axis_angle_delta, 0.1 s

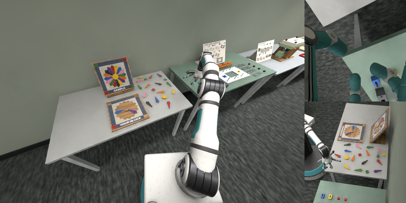R 744 -258 194, 1 0 -100, 53 -85 1, 46, tips 0 -31 132, 113 -37 129, 18 25 133, -18 25 133, -113 -36 129. Base. Camera 19 181 798, 66 -4 -75, -5 -100 0

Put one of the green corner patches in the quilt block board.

position: 0.1 0.0 0.0; gripper: 4.6; thumb: 0.0 0.1 0.0; index: 0.0 0.0 0.0; middle: 0.0 0.0 0.0; ring: 0.0 0.0 0.0; little: 0.0 0.0 0.0
base: 3.4 -1.3 2.7
